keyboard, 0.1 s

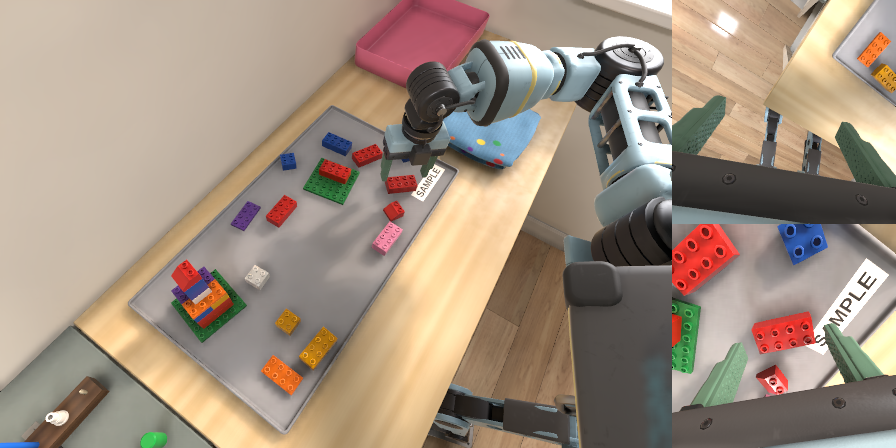R 170 598 482, -1 100 1, 99 1 15, 77. L -25 406 -103, 0 100 0, 24 0 97, 110. Base. Camera 1431, 4 86 51, 100 -4 0

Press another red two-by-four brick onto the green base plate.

-
